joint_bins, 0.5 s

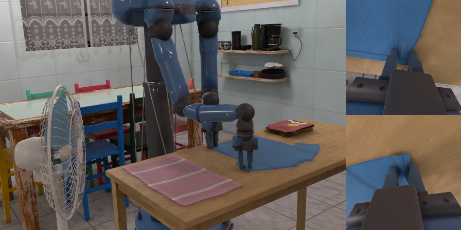R joints 7 15 83 0 -98 46, 524 -266 795, 0 0 -100, -79 -61 0, 26. L joints -58 1 101 0 -102 39, 269 -90 794, 0 1 -100, -33 -94 -1, 26. Torso joints 687. Base. Camera 1145 -1603 1348, -58 79 -22, 81 58 -4

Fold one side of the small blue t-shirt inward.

127 130 125 128 129 129 45 131 127 130 128 128 126 47 128 128 128 128
